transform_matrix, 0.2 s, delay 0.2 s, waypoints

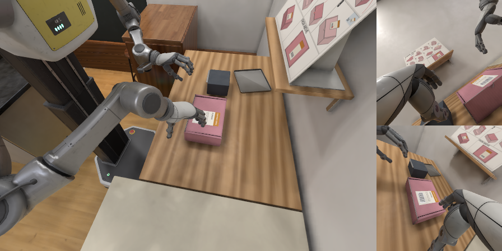R 518 -121 982, 0 0 -100, 71 70 0, 104, tips 9 -10 133, 25 113 135, 7 113 136, -12 113 131. L 432 176 962, 74 -6 -67, -67 6 -74, 59, tips 12 -13 134, 25 -88 135, 6 -88 135, -12 -89 131. Base. Camera 642 -453 1478, -18 56 -81, 96 27 -3
right matrix: -0.704 0.710 -0.001 0.518 0.710 0.704 -0.002 -0.121 -0.001 -0.002 -1.000 0.982; gripper: 0.104; thumb: 0.009 -0.010 0.133; index: 0.025 0.113 0.135; middle: 0.007 0.113 0.136; ring: -0.012 0.113 0.131
left matrix: -0.089 -0.667 0.739 0.432 -0.996 0.065 -0.062 0.176 -0.006 -0.742 -0.671 0.962; gripper: 0.059; thumb: 0.012 -0.013 0.134; index: 0.025 -0.088 0.135; middle: 0.006 -0.088 0.135; ring: -0.012 -0.089 0.131
base: 0.000 0.000 0.000

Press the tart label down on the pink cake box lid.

done
